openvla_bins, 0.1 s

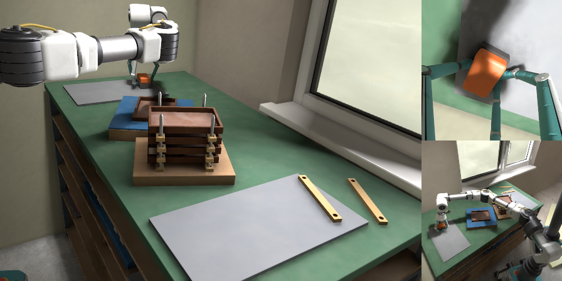R -299 -240 1505, -12 76 64, -94 12 -32, 35, tips 0 -44 199, 6 13 194, -3 14 194. Base. Camera 1290, 8 -89 -44

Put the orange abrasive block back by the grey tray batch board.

128 128 128 128 128 128 53 128 127 128 129 128 128 128 128 128 128 128 128
